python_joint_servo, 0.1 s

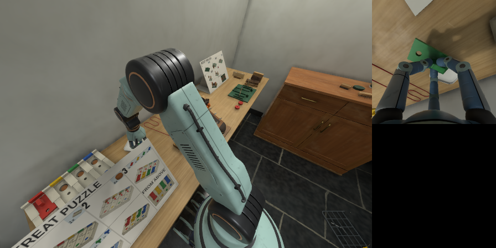R joints 2 24 102 1 43 -29, 475 -14 72, 1 0 -100, 89 45 1, 10, tips 0 -11 145, 12 7 145, -12 7 146. Torso joints 217. Base. Camera 25 146 667, 43 -55 -72, -79 -62 0
arm.servo_j([0.031, 0.426, 1.780, 0.015, 0.749, -0.511])
arm.gripper.move(0.010)
arm.move_thumb(0.000, -0.011, 0.145)
arm.move_index(0.012, 0.007, 0.145)
arm.move_middle(-0.012, 0.007, 0.146)
torso.move(0.217)
base.move(0.000, 0.000, 0.000)

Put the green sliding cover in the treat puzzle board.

arm.servo_j([0.007, 0.425, 1.775, 0.008, 0.755, -0.474])
arm.gripper.move(0.000)
arm.move_thumb(0.000, 0.000, 0.140)
arm.move_index(-0.007, 0.000, 0.134)
arm.move_middle(0.007, -0.002, 0.135)
